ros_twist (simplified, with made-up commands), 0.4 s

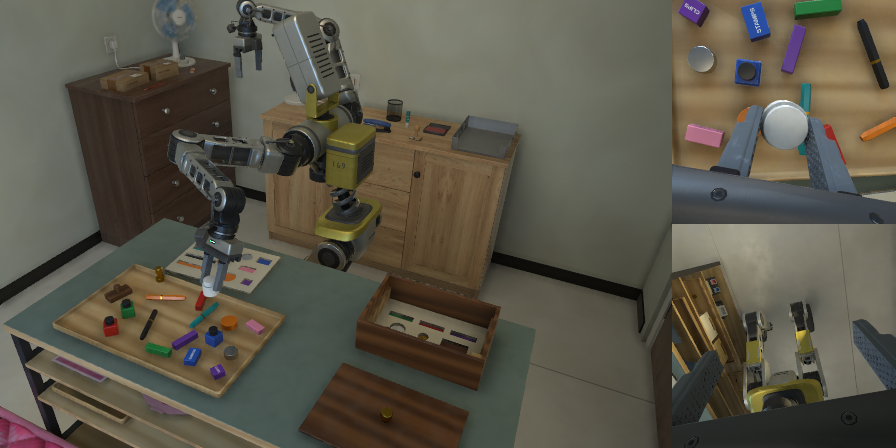R 390 -103 1246, 0 0 -100, 0 -100 0, 110. L -13 676 968, 7 36 -93, 98 -20 0, 36. Base. Camera -704 1466 1747, 36 -78 -51, -90 -44 4

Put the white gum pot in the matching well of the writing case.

right_twist: {linear: {x: 0.000, y: 0.000, z: 0.000}, angular: {x: 0.00, y: 0.00, z: 0.00}}
right_gripper: {position: 0.110}
left_twist: {linear: {x: -0.215, y: -0.102, z: 0.000}, angular: {x: 0.01, y: -0.01, z: 0.18}}
left_gripper: {position: 0.027}
cmd_vel: {linear: {x: 0.000, y: 0.000}, angular: {z: 0.000}}
